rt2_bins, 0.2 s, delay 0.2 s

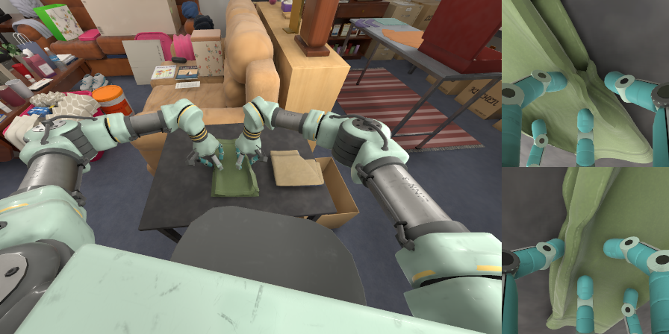R 517 127 25, -5 21 -98, -26 94 21, 43, tips 0 -30 146, 25 14 147, -25 14 146. L 490 232 26, 6 -21 -98, -25 94 -22, 43, tips 0 30 147, 25 -14 147, -25 -14 147. Base. Camera 99 16 562, 59 11 -80, 19 -98 0

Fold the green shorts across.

0 128 126 127 124 127 128 151 128 125 128 130 129 128 126 129 128 128 130 127 131 130 128 151 128 130 128 130 127 128 126 127 128 128 128 128
